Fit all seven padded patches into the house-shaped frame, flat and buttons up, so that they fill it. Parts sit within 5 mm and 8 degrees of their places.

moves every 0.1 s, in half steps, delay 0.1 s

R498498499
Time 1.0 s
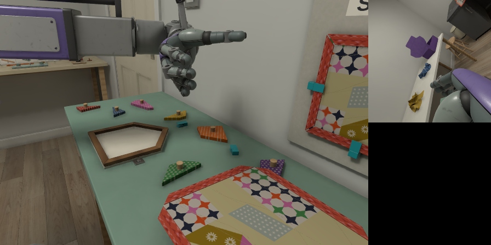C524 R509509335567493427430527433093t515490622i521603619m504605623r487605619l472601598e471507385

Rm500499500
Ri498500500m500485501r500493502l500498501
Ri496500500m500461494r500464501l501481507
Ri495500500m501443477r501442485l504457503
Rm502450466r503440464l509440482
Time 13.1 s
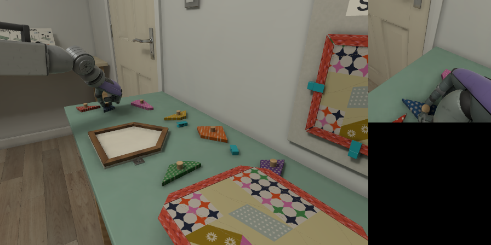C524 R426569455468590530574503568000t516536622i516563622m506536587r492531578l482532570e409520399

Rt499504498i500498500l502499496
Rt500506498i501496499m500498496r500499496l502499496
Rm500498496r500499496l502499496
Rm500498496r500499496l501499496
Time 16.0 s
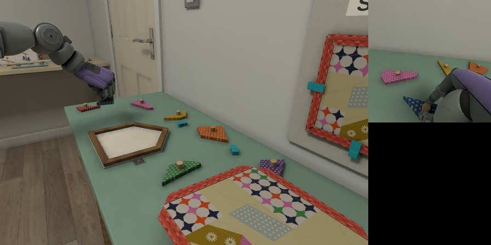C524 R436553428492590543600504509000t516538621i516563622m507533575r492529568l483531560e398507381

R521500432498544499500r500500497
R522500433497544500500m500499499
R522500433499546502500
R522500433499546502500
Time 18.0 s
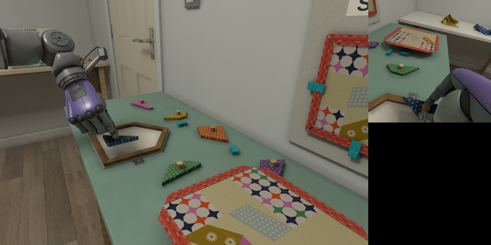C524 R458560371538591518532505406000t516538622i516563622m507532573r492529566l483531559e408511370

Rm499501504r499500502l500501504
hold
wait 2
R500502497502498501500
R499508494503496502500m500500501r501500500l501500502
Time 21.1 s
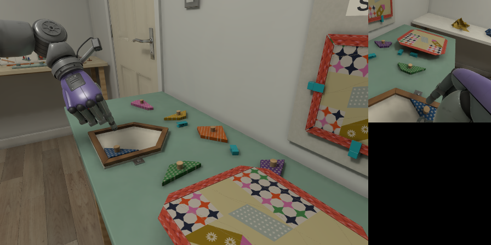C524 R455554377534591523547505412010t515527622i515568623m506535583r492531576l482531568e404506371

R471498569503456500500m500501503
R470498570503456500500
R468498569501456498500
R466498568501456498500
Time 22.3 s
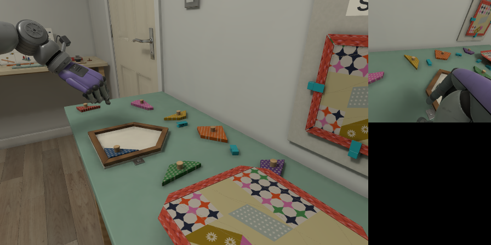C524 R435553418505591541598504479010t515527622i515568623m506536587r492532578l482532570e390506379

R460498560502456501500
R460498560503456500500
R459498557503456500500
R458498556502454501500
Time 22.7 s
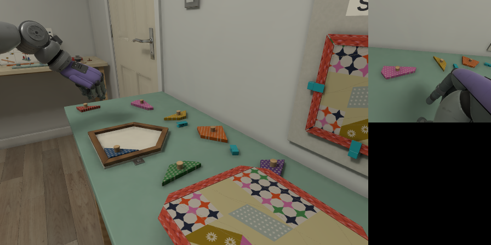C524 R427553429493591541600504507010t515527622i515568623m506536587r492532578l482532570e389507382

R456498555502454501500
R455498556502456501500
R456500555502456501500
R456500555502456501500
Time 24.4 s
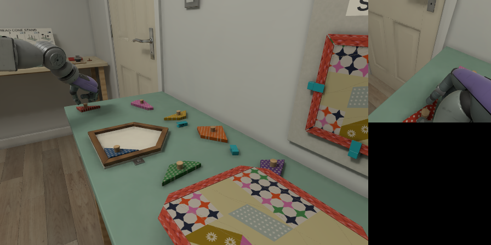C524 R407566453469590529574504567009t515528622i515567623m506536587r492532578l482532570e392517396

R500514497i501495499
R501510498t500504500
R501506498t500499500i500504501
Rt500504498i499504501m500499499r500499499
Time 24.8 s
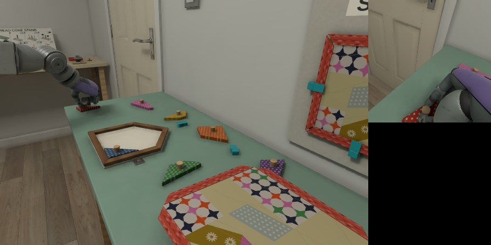C524 R407568453469590529574504567000t515534622i516561622m506536587r492532578l482532570e392519396

Rt500507497i499500500m500498496r500499496l501499497
Rt499507498i500495499m500498496l502499496
Rt500506498m500498496r500499496
Rm500498496r500499496l502500496
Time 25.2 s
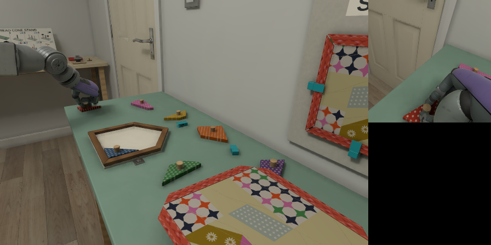C524 R407569453469590529574504567000t515537621i516564622m506535584r492531575l482531567e392520396

R500500497m500498496r500499496l501499496
Rm500499496r500499496
Rm500499496r500499496l501500497
R500496497m500499496r500499496
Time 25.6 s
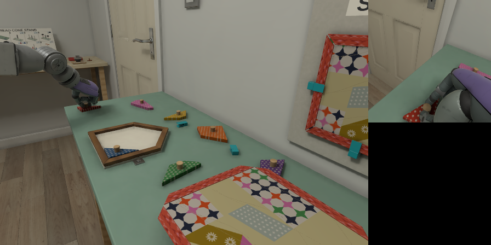C524 R407569453469590530574504567000t515538621i516564622m506533579r492530571l483530563e392520396

R500492497
R500486500m500500497r500500496l500501499
R500482500
R498486499
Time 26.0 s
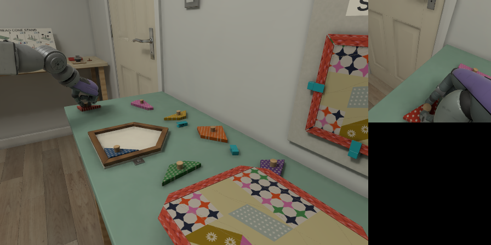C524 R407568453469590529574504567000t515538621i516564622m507532575r492529568l483530560e392519396

R500492497
Rt501505499m500500498r499500498l501500500
hold
hold
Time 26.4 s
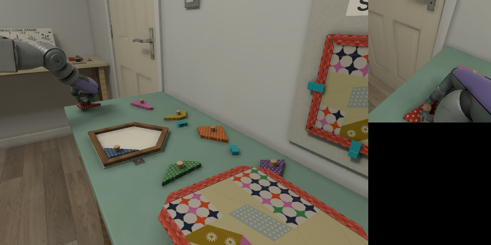C524 R407566453469590529574504567000t515538621i516564622m507532574r492529566l483531559e392518396

R500480497
R500460497
R505440494501506498500
R512436489500512500500
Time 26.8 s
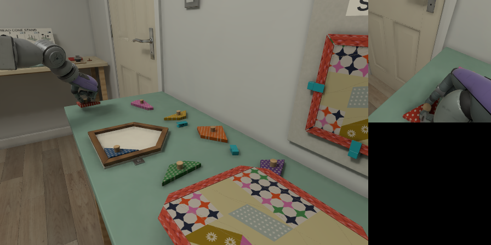C524 R407563453469590529574504567000t516538621i516564622m507532572r492529566l483531558e392515395

R522452479500522500500
R528476471500530500500
R531494464501538498500
R534498461501542498500
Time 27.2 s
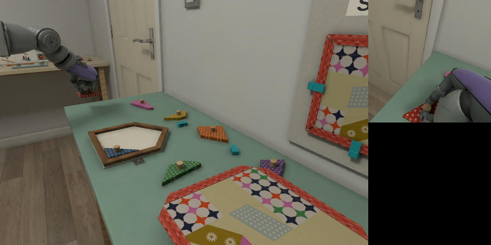C524 R411554450473590533582504557000t516538621i516564622m507532572r492529566l483531558e391508393

R534500458500544500500
R535500456500544500500
R533500455500544500500
R532500454498542499500
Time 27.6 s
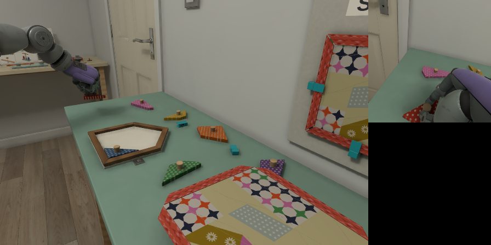C524 R418554443483590540594503533000t516538621i516564622m507532572r492529566l483531558e388508389

R530498452498544499500
R530498452498544499500
R529498451500544500500
R527500450498542499500
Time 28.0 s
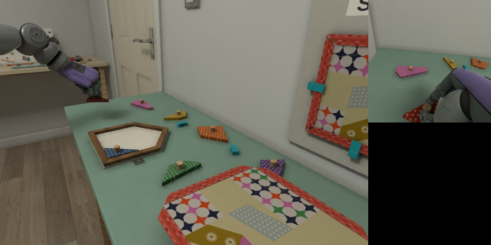C524 R424554434495590543600503505000t516538621i516564622m507532572r492529566l483531558e386508386

R526500449498542499500
R526500449498544499500
R525500446498544499500
R524500445498544499500
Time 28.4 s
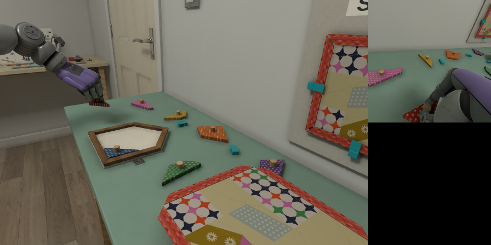C524 R430554425507590543597503477000t516538621i516564622m507532572r492529566l483531558e385508385

R522500443500544500500
R522500443500544500500
R523500442497542500500
R522500441497542500500
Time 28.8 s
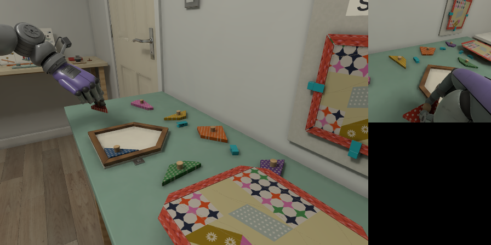C524 R434554415519590539587503451000t516538621i516564622m507532572r492529566l483531558e386508384

R520500439497544500500
R517500440498544499500
R516500441500542500500
R514506447500536500500
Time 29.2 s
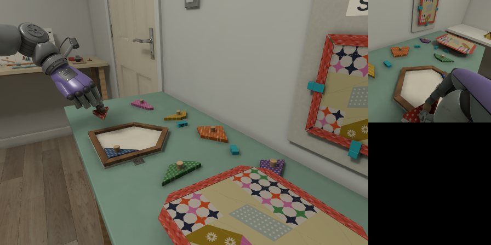C524 R439554403529590531570502428000t516538621i516564622m507532572r492529566l483531558e389508384

R511520458499526502500
R507536472497518500500
R504540485
R501536493500504500500
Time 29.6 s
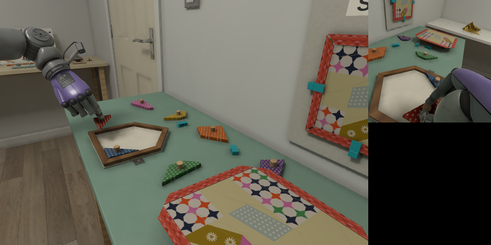C524 R441558395534590525555502417000t516538621i516564622m507532572r492529566l483531558e392511383

R500520497t500505498
hold
hold
hold
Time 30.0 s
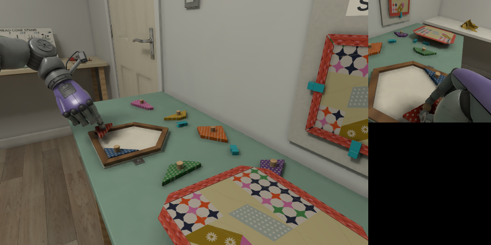C524 R441563394535590525553502416000t516538621i515564622m507532572r492529566l483531558e392515383

R500500497499498502500
R502504497499494504500
R502506497501492506500
R501508498
R498508499
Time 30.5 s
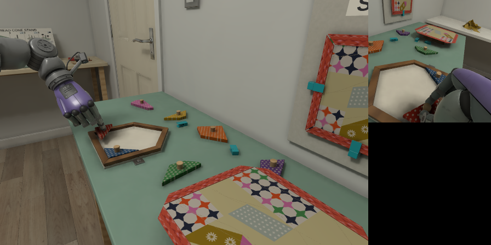C524 R442564394532591525556503417000t516538621i515564622m507532572r492529566l483531558e393515382

R498510499
R498510499
R498508499
R498506499
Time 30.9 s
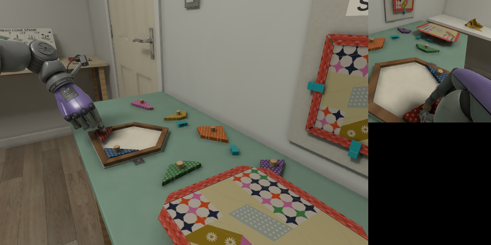C524 R441566394532591526557504418000t516538621i515564622m507532572r492529566l483531558e393516382

R497506498
hold
R498502499
hold
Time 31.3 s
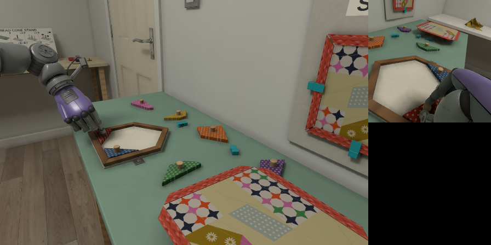C524 R441567394532591526557504418000t516538621i515564622m507532572r492529566l483531558e392518382

hold
R498498499t500502499i501498499r500500499
Rt501500500i500501500r500500501l500500501
R500496497t500499500r499500500l499500500
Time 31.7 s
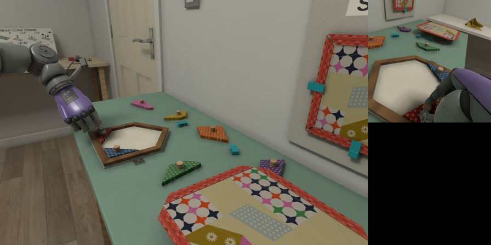C524 R441567394532591526557504418000t516538621i516564622m507532572r492529566l483531558e392518382

Rr500500499l500500499
R500496497t500499500i500501500r500500499l501500500
R498494499t500498500l501500500
R500482500t500498500i500503500
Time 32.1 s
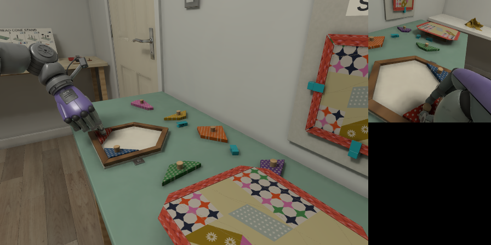C524 R441567394532591526557504418000t516537621i516566622m507532572r492529566l482531558e392517382

R503468500t500496500m500501503r500500503l500500502
R509448505500496500500t500493500m500501507r500501507l500500505
R521436512500490500500t499493501m500501505l501500507
R538448526501480498500m500500507r499502507l500501509
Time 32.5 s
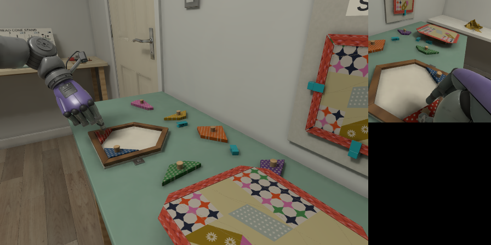C524 R441561395531591526557504418003t516532621i516568622m507533575r492529569l482531560e393513382

R555470536502472497500m500501506r499501503l500501504
R569488545502464497500i499499500m500501505r500501503l500501503
R577496548502460497500t500499500m500501503r500500502l500501502
R578500550502460497500m500501503
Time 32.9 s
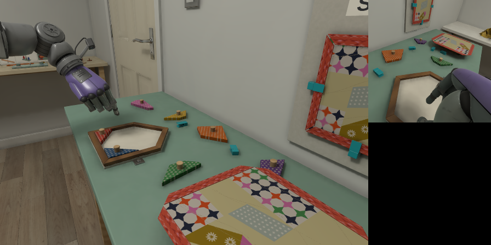C524 R451554401527591531570504429009t515528622i515569622m507534583r491531576l482531567e400508383

R578500552505458497500m500501502r500500501l500501502
R578498552505458497500m500501502l500501502
R578498552505458497500m499502501
R580498554504458498500
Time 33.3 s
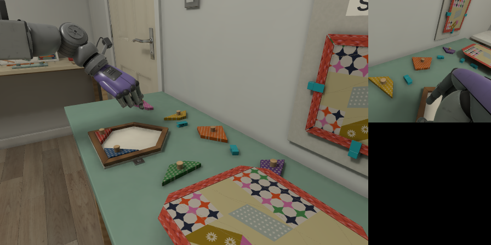C524 R465554412519590539586504450009t515527622i515568623m507535586r491531578l482532569e413508385

R581500552504458498500l500500501
R581500552504458498500
R580500551504460498500
R574506549504462498500
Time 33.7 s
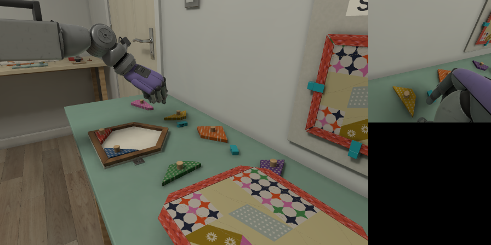C524 R480555423508589544597504475010t515527622i515568623m506536586r491531578l482532570e430509387

R565514544504466498500
R549534531504476498500
R531548519503484500500
R515550507503492500500
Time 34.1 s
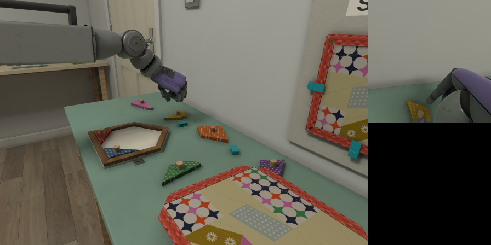C524 R492557431498589546600504497010t515527622i515568623m506537586r491531578l482532570e446512390

R504536501
R498518499
R498504499
hold
